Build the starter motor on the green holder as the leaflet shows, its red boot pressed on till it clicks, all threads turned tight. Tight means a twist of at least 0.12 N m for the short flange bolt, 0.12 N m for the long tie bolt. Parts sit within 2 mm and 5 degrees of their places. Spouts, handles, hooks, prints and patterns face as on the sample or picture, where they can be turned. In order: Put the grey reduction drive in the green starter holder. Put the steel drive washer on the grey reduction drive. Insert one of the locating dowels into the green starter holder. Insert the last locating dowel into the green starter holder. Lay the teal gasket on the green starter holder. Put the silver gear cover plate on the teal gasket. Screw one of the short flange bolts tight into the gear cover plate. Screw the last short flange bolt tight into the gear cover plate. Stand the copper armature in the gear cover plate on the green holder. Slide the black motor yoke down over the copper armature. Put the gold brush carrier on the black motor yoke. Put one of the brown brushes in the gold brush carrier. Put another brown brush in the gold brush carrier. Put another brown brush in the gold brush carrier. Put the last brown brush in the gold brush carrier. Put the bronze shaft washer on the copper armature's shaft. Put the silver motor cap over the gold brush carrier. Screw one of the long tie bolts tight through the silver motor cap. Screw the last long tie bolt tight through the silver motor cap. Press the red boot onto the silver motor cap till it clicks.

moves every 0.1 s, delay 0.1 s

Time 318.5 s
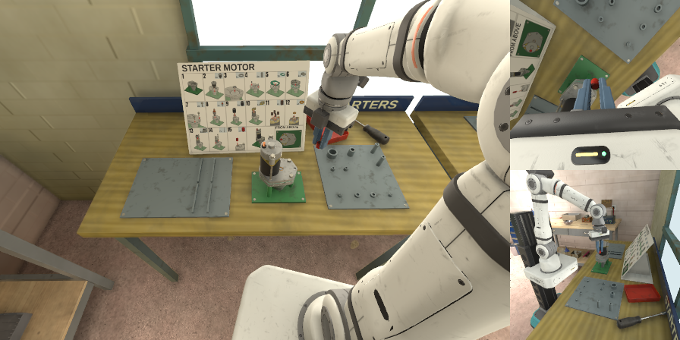C552 R536603353501600500566499425012e541510265

R452478494
R452480494
R456484495
R461489496
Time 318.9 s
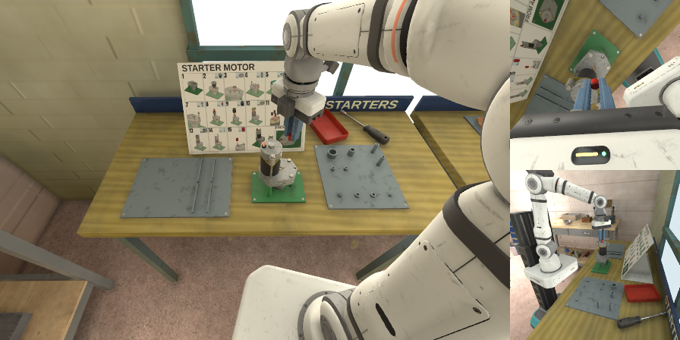C552 R515594350501600500566499425012e539510264

R470497497
R479504498
R490506499
R497504500
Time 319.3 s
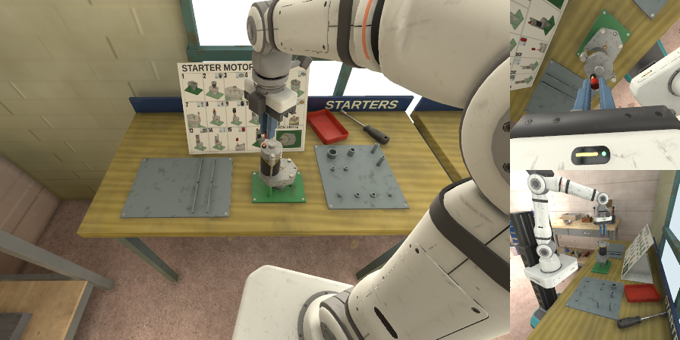C552 R504594349501600500566499425012e537511265

R500502500500500501500
hold
hold
hold
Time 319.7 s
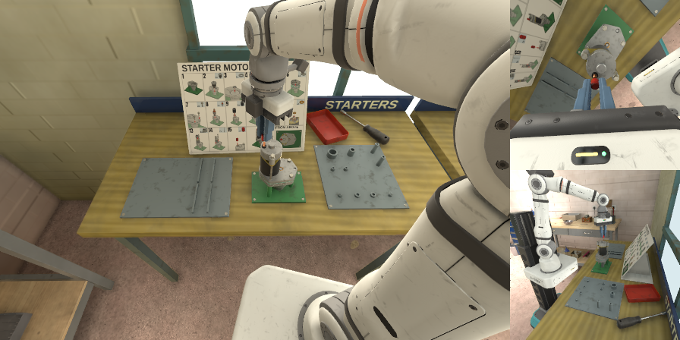C552 R504594349500600500566500425012e537511265

R500503500
R500506500
R500508500
R500508500
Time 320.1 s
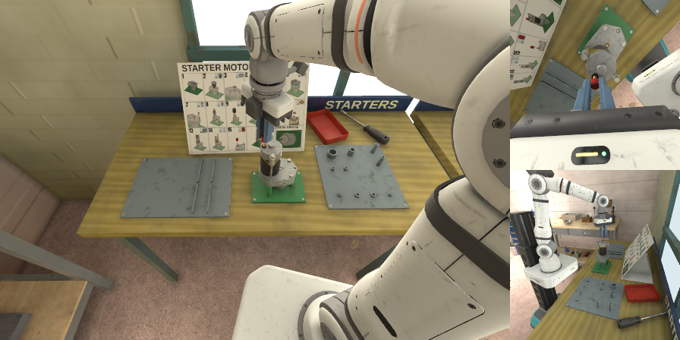C552 R504597349500600500566500425012e537511266

R500509500
R500510500
R500510500
R500509500
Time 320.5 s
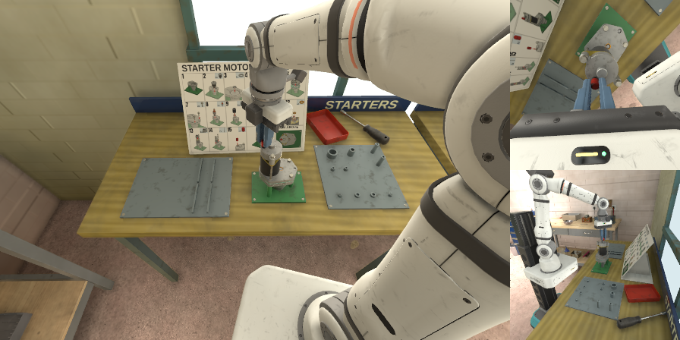C552 R504600349500600500566500425012e537511267

R500511500
R500514500499500500500
hold
R500513499
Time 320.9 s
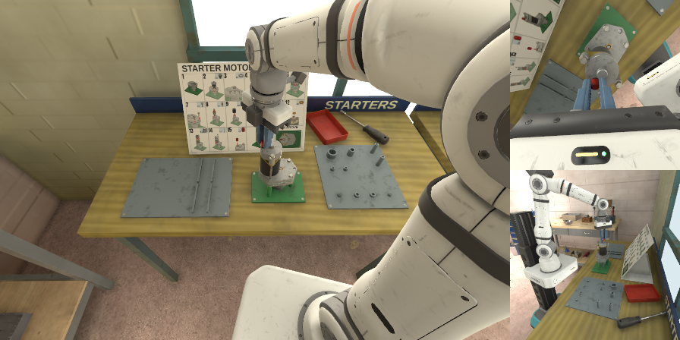C552 R504601349500600500566500425012e536511268

hold
hold
R500508499
R500504499
R500502499
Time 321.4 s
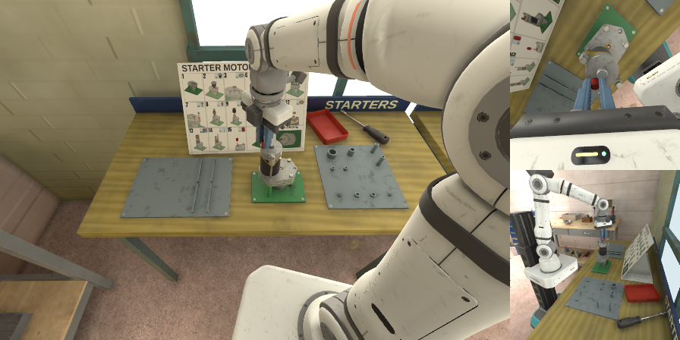C552 R504600349500600500566500425012e537511267

R500501499
R500500499
R500499499
hold
hold
R500499499500500500510
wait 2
